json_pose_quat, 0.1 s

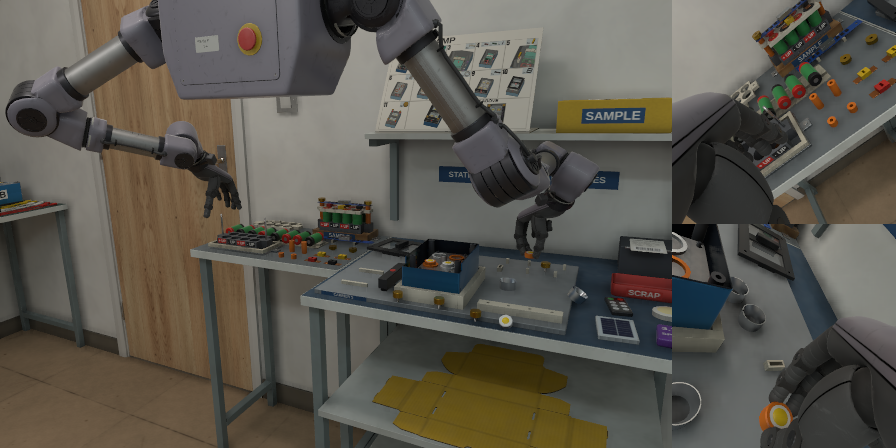R 481 -406 91, 0 -1 -100, 65 76 -1, 18, tips 14 31 125, 22 64 125, 5 64 125, -12 42 56, -28 40 51. L 274 360 178, 0 0 -100, -100 0 0, 96, tips 15 12 123, 26 -105 124, 5 -106 125, -16 -106 122, -40 -102 103. Base. Camera -753 -566 451, 85 47 -23, 48 -88 -3
{"right": {"position": [0.481, -0.406, 0.091], "rotation": [0.003, 0.344, 0.939, -0.004], "gripper": 0.018, "thumb": [0.014, 0.031, 0.125], "index": [0.022, 0.064, 0.125], "middle": [0.005, 0.064, 0.125], "ring": [-0.012, 0.042, 0.056], "little": [-0.028, 0.040, 0.051]}, "left": {"position": [0.274, 0.360, 0.178], "rotation": [0.000, 0.707, -0.707, 0.000], "gripper": 0.096, "thumb": [0.015, 0.012, 0.123], "index": [0.026, -0.105, 0.124], "middle": [0.005, -0.106, 0.125], "ring": [-0.016, -0.106, 0.122], "little": [-0.040, -0.102, 0.103]}, "base": [0.000, 0.000, 0.000]}

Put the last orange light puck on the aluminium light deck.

{"right": {"position": [0.461, -0.362, 0.115], "rotation": [-0.001, 0.319, 0.948, 0.001], "gripper": 0.003, "thumb": [0.016, 0.043, 0.122], "index": [0.021, 0.057, 0.123], "middle": [0.005, 0.058, 0.123], "ring": [-0.012, 0.043, 0.055], "little": [-0.027, 0.040, 0.051]}, "left": {"position": [0.275, 0.360, 0.178]}}
